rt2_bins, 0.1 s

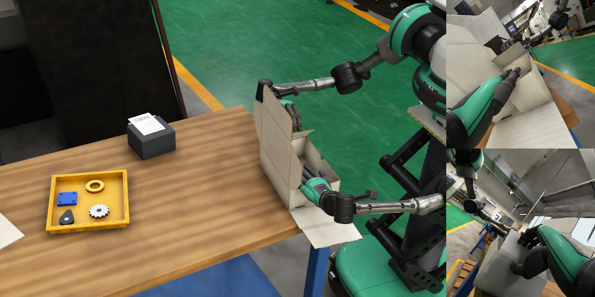R 493 -125 952, 3 80 -59, 2 59 80, 46, tips 15 17 124, 21 77 125, 4 78 125, -12 78 122, -27 80 109. L 524 91 860, -8 -47 -88, -7 88 -46, 30, tips 54 -104 74, 27 -144 97, 4 -154 102, -18 -145 97, -40 -123 85. Base. Camera 1253 1246 1973, -29 -76 -57, -94 34 2

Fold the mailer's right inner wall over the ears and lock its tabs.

0 128 131 126 115 128 126 133 128 128 128 128 128 128 128 128 128 128 128 128 128 128 128 128 128 128 128 128 128 173 128 128 128 128 128 128 128 128 128 128 128 128 128 128 128 128 128 128
